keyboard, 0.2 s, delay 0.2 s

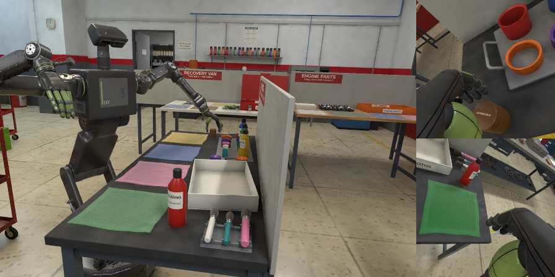R -500 177 967, 0 100 0, 78 0 -62, 96, tips 15 -12 123, 21 106 124, 4 106 125, -13 107 122, -28 104 102. L 52 435 1871, 1 100 -1, -99 0 -13, 70, tips 15 -4 124, 21 -90 125, 4 -89 125, -12 -89 122, -28 -91 109. Base. Camera 481, 1 25 97, 100 -4 0

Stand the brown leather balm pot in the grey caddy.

L> x9 thumb 0 -5 0 index 0 5 0 middle 0 5 0 ring 0 5 0 little 0 6 1
